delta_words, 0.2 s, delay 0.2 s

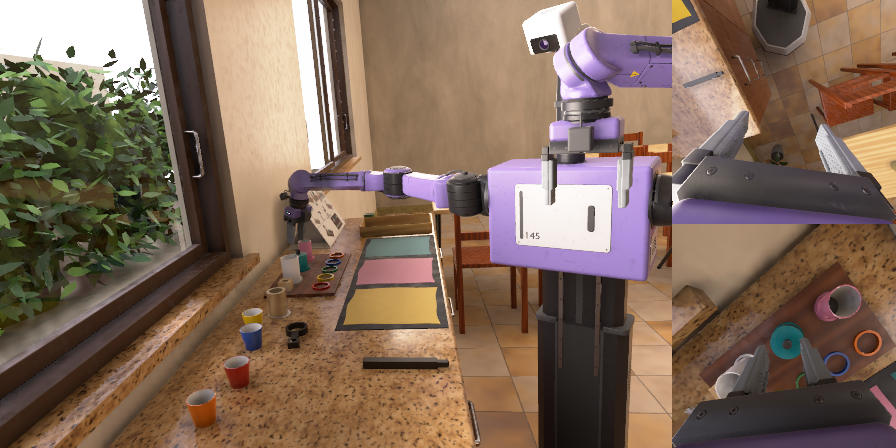R -186 410 1605, -21 97 15, 60 0 80, 45. L 382 168 731, 0 100 0, 78 0 -63, 94. Base. Camera 543, -2 23 97, 99 10 0

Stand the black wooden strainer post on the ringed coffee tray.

R right 14 up 34 near 79 ccw 3 tipleft 1 L right 0 tipaway 0 B500500500
